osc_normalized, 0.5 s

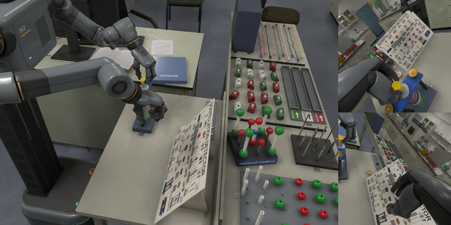R 631 -242 321, 1 0 -100, 76 65 0, 31, tips 17 23 124, 26 70 125, 6 70 124, -13 40 66. L 529 73 253, -2 -1 -100, -92 39 2, 21, tips 17 -25 124, 25 -63 125, 6 -62 124, -14 -43 56. Base. Camera 814 -923 958, -13 74 -66, 98 18 2

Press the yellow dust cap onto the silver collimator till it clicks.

[0.000, 0.000, 0.000, 0.000, 0.000, 0.000, 0.37, 0.000, 0.000, 0.000, 0.000, 0.000, 0.000, 0.000, 0.000, 0.000, 0.000, 0.000, 0.000, 0.001, 0.002, -0.073, 0.000, 0.000, 0.000, 0.87, 0.000, 0.000, 0.000, 0.000, 0.000, 0.000, 0.000, 0.000, 0.000, 0.000, 0.000, 0.000, 0.000, 0.000, 0.000]
